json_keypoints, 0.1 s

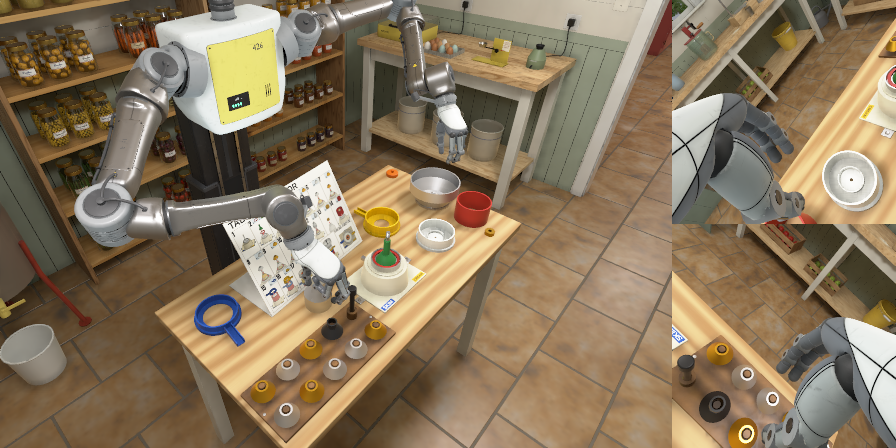R 622 -216 229, -19 1 -98, 96 23 -18, 57, tips 13 14 134, 25 88 135, 6 88 135, -11 44 71. L 543 410 282, 0 0 -100, -91 41 0, 42, tips 14 -21 134, 26 -80 135, 7 -80 135, -11 -44 71. Base. Camera 1123 -688 971, -54 56 -63, 72 69 -1
{"right": {"points": [643.7, -217.4, 346.9, 584.5, -225.5, 235.8, 658.5, -207.5, 222.0], "thumb": [12.6, 14.2, 133.8], "index": [25.3, 87.7, 135.4], "middle": [6.4, 87.9, 134.9], "ring": [-10.8, 43.8, 71.1]}, "left": {"points": [542.3, 409.6, 402.4, 514.5, 422.8, 282.3, 571.3, 396.9, 282.5], "thumb": [13.8, -21.5, 134.1], "index": [25.7, -80.3, 135.2], "middle": [6.7, -79.9, 135.5], "ring": [-11.1, -43.8, 71.2]}, "base": [0.0, 0.0, 0.000]}

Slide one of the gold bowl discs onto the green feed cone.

{"right": {"points": [661.2, -186.3, 308.2, 601.1, -196.2, 197.8, 674.5, -176.1, 183.2], "thumb": [12.7, 14.0, 133.8], "index": [25.1, 87.5, 134.7], "middle": [6.4, 87.3, 135.3], "ring": [-10.0, 43.4, 71.0]}, "left": {"points": [542.1, 409.1, 402.1, 513.8, 422.5, 282.2, 570.9, 396.7, 282.1], "index": [25.7, -80.0, 135.1], "middle": [6.7, -80.0, 135.5], "ring": [-11.1, -44.1, 70.4]}, "base": [0.1, 0.0, 0.000]}
